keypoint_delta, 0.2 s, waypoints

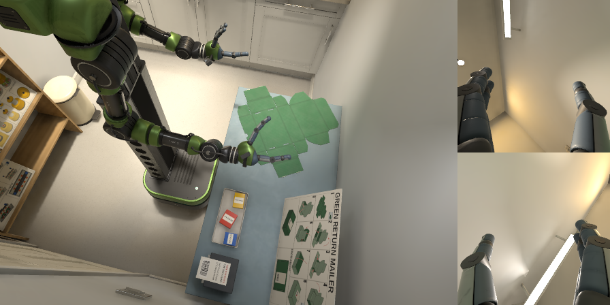R 171 857 437, 86 -39 32, -47 -39 79, 126, tips 0 -75 146, 12 74 147, -12 74 147. L 30 848 870, 76 -63 -17, 61 78 -14, 126, tips 0 75 146, 12 -74 147, -12 -74 147. Base. Camera 2105, 1 91 41, 100 -1 0

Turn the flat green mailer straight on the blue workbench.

R484542512489583456565622501t500500500i500500500m500500500 L499500500500500501501500501 B500500500
